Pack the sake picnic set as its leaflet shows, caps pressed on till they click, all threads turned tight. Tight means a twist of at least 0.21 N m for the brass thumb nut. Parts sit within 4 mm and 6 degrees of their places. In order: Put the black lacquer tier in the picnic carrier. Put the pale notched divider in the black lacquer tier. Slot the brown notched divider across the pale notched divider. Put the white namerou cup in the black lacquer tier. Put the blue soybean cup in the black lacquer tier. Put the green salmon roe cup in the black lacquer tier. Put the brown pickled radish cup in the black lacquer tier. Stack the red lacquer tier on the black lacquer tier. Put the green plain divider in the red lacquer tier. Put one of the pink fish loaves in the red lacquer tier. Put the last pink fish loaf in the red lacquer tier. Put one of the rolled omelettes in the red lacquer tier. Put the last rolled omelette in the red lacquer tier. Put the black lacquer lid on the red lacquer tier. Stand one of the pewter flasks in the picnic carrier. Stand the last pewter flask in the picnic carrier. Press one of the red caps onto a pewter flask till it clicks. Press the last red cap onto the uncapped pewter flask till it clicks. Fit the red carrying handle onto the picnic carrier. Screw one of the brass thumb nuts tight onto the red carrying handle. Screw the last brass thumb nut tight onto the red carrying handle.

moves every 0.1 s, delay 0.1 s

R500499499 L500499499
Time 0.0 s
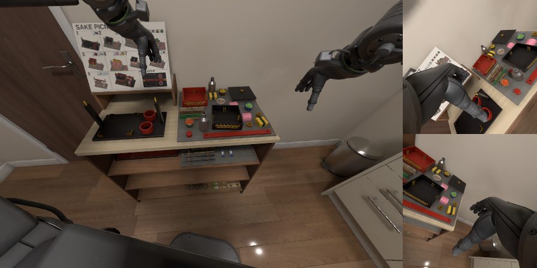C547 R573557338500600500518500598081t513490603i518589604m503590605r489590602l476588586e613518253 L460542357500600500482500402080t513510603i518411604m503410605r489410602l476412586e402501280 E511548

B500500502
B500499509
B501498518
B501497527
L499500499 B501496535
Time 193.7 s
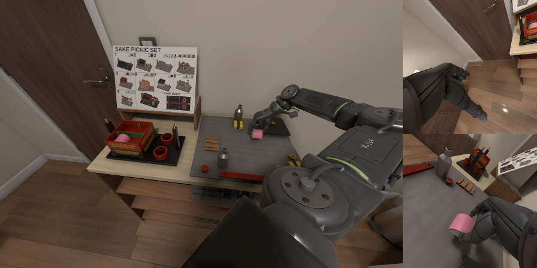C542 R564608376500600491401501516025t513514605i512565605m505537557r492534552l483533546e600552308 L371544243500600500568500426080t513510603i518411604m503410605r489410602l476412586e405518155 E458543

R439468498500520501500i501491499m500500498r500500498l500500498
R437469498500519501500t501508499m500500498r500500498
R437470497500519501500
R437470496501519501500
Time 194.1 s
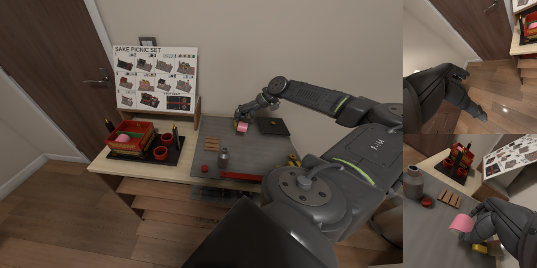C542 R541596376498600491409502541023t513514604i513564605m505537554r492534549l482533544e600548308 L371544243500600500568500426080t513510603i518411604m503410605r489410602l476412586e405518155 E458543

R437470495501519502500m500501499r500501498l500501499
R437471494501519502500
R437472493500519501500
R436472493500519501500
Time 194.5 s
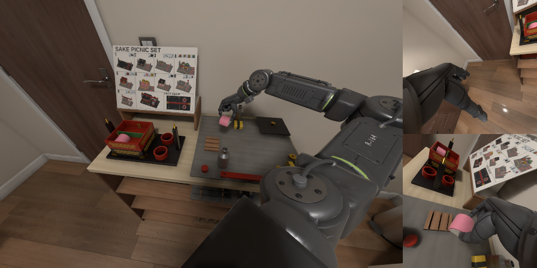C542 R522588375496600493418501558023t513515604i513563605m505538553r492535548l482534543e597548312 L371544243500600500568500426080t513510603i518411604m503410605r489410602l476412586e405518155 E458543

R436474492500520501500t500510499i501490499r500501499l500501499
R436475491500520501500
R437478490500521501500
R438481489500520501500e446512543 Le500500500
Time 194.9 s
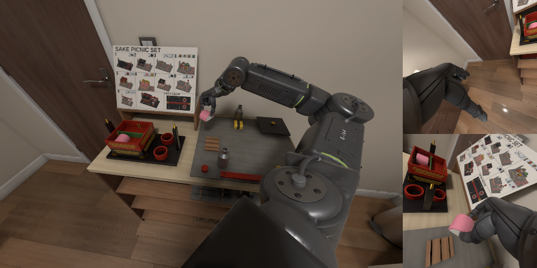C542 R501579372494600494434501575023t513515605i513563606m505538553r492536547l482535542e587553325 L371544243500600500568500426080t513510603i518411604m503410605r489410602l476412586e405518155 E458543

R442485488500519501500e449494535 Le500500500
R447488488501517501500e454474526 Le500500500
R451491488501516500500e456462520
R448494488501517500500e450453516
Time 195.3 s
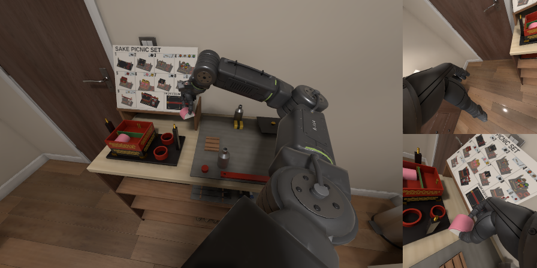C542 R481575368492600495451501587022t513515605i513563606m505538553r492536547l482535542e570553338 L371544243500600500568500426080t513510603i518411604m503410605r489410602l476412586e406518154 E458543

R442497487501519500500e440448513
R437501486501521500500e430448508
R436506485501522500500e423453502
R436512484501522500500e418459495
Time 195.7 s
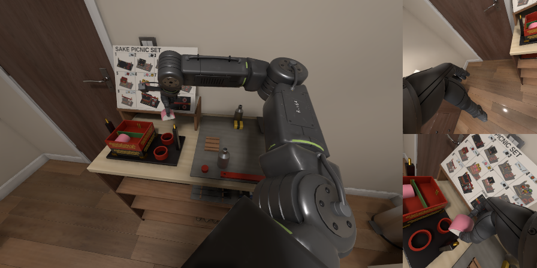C542 R461574364492600497472501596022t513515605i513563606m505538553r492536547l482535542e551537343 L371544243500600500568500426080t513510603i518411604m503410605r489410602l476412586e406518154 E458543

R436516484500521500500e414464487
R438521484500522501500e412469478
R441525485500522501500e413478471
R448528487501518501500e422488469
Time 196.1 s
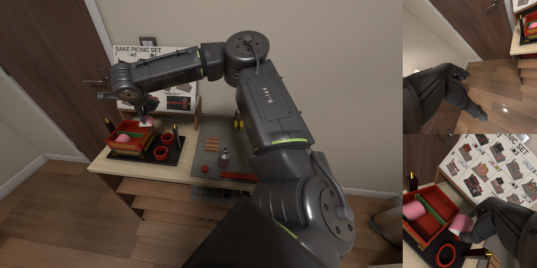C542 R440580360492600499497501600022t513515605i513563606m505538553r492536547l482535542e523524339 L371544243500600500568500426080t513510603i518411604m503410605r489410602l476412586e406518154 E458543

R457529489500513501500e435497472
R472528492500507501500e456505482
R485526495e474510492
R495519497e488509498
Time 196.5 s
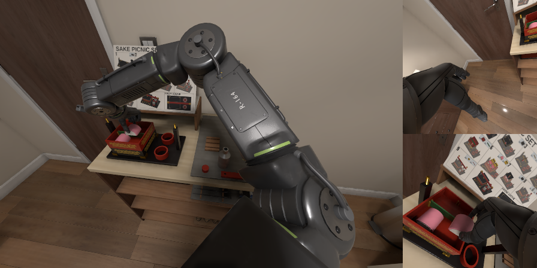C542 R426589357492600501512500599022t513515605i513563606m505538553r492536547l482535542e501521330 L372544243500600500568500426080t513510603i518411604m503410605r489410602l476412586e406518155 E458543

hold
Rt502509498i501491498
hold
hold
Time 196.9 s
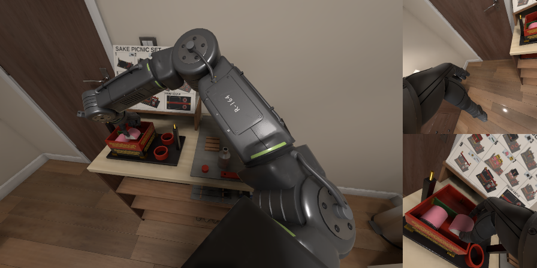C542 R425593356492600501512500599022t514515604i513562605m505538553r492536547l482535542e497522329 L372544243500600500568500426080t513510603i518411604m503410605r489410602l476412586e406518154 E458543

hold
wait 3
R502500500
R503500501
Rt500509499
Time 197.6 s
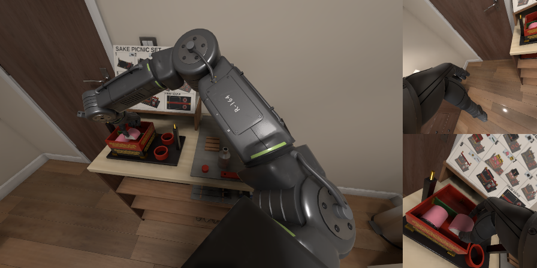C542 R425593356491600501512500599022t514515604i513562605m505538553r492536547l482535542e498523329 L372544243500600500568500426080t513510603i518411604m503410605r489410602l476412586e406518154 E458543

hold
hold
hold
R501506500500499500500
R501514500500498499500
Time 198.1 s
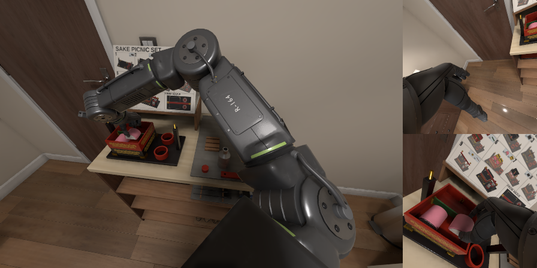C542 R425593356491600501512500599022t514515604i513562605m505538553r492536547l482535542e498523330 L372544243500600500568500426080t513510603i518411604m503410605r489410602l476412586e406518154 E458543

R501520501
R501521501
R501514500
hold
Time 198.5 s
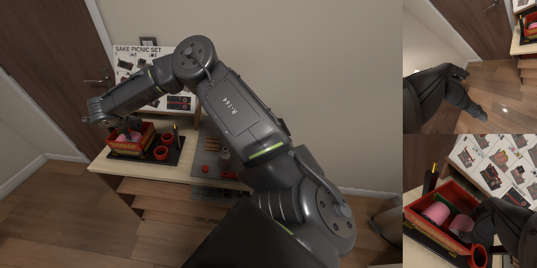C542 R425599357493600501511500599022t514515604i513562605m505538553r492536547l482535542e497526330 L372544243500600500568500426080t513510603i518411604m503410605r489410602l476412586e406518154 E458543

hold
hold
Rt499507499i500494499
Rt500502500i500498500
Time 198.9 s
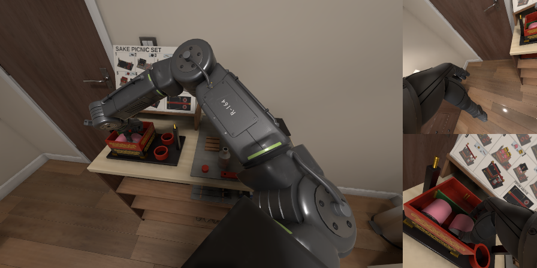C542 R425601357493600501511500599022t514515604i513562605m505538553r492536547l482535542e496527331 L372544243500600500568500426080t513510603i518411604m503410605r489410602l476412586e406518154 E458543

Rt500499500i500501500
Rt501499500
Rt500498500i500501500
Rt501500500
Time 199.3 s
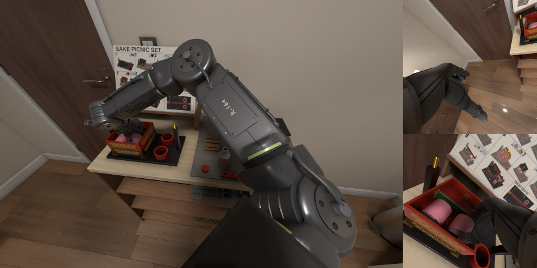C542 R425601357493600501511500599025t514513605i513564605m505538553r492536547l482535542e496527331 L372544243500600500568500426080t513510603i518411604m503410605r489410602l476412586e406518154 E458543

R502498500t500497500i500503500
R503494500m500499502r500500501l500500501
R507481501t499492500i500508500m500499505r500499503l500499503
R513468502500498500500i500507500m500499506r500498507l501498505e517481500
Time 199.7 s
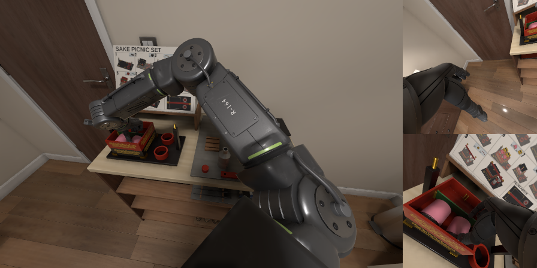C542 R425600357492600501511500599029t514511605i513567605m505537554r492536547l482535543e496526331 L372544243500600500568500426080t513510603i518411604m503410605r489410602l476412586e406518154 E458543

R525460504500492500500m500500506l500499503
R537459506500484500500m500500504r500500503l501498503
R549464507500479500500m500500503r500500502l500499502
R558469508499477500500r500500502l501499502
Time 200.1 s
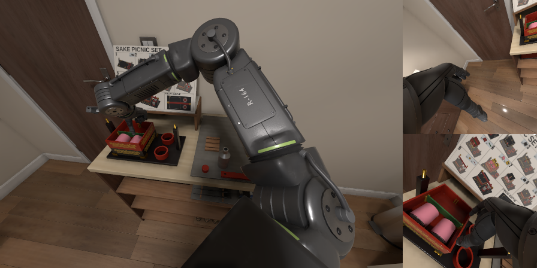C542 R434587358492600500500499600038t513505605i512573605m505537561r492534553l482533547e507519332 L372544243500600500568500426080t513510603i518411604m503410605r489410602l476412586e406518155 E458543

R564476506499478500500e586502514
R567482505499479500500t500501500l500500501e589513511
R568489503500479500500e590527508
R569494502500480500500l500500501e589538503
